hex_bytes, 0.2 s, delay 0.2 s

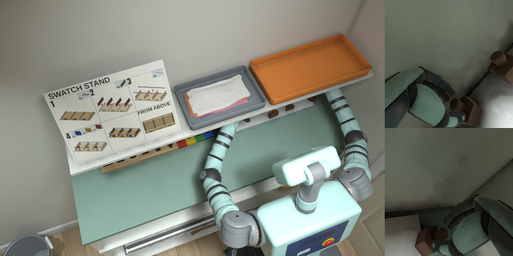R 596 1390 1070, -18 98 3, 50 7 86, 29, tips 13 19 104, 18 60 105, 3 60 105. L 115 1387 919, -3 99 12, 26 12 -96, 29, tips 13 -19 104, 18 -60 105, 3 -60 105. Base. Camera 1449, -3 85 53, 100 4 0

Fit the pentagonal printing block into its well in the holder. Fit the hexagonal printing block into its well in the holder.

800800800800800800A388008008008008008008008008007F97FF800800800800A60800800800800800800800800800800800800
